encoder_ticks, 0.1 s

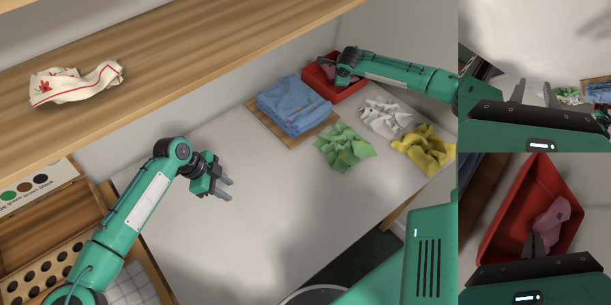R joints 100 55 -110 73 69 -65 158, 756 -555 54, 40 -35 -85, 62 -58 53, 3. L joints 104 41 -96 100 133 -80 -72, 519 101 171, -35 -45 -82, 80 -61 0, 38. Torso joints 472. Base. Camera 134 279 938, 52 -26 -81, -53 -84 -7
3185,2674,799,2883,2833,1307,3851,3,3231,2518,958,3184,3567,1140,1233,38,472,0,0,2048

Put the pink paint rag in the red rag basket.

3193,2668,787,2875,2880,1296,3831,0,3231,2519,958,3184,3566,1140,1233,38,472,0,0,2048
